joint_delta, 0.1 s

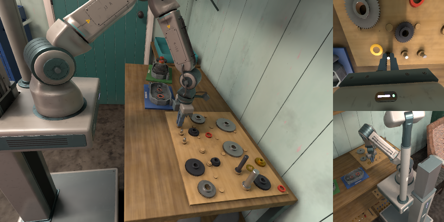R joints -30 48 -34 114 48 34 -39, 521 22 816, 0 0 -100, 3 -100 0, 8. Torso joints 535. Base. Camera 262 -574 1341, 24 77 -59, 97 -19 15

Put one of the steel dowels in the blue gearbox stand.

R490486489503486510507492 B500500500
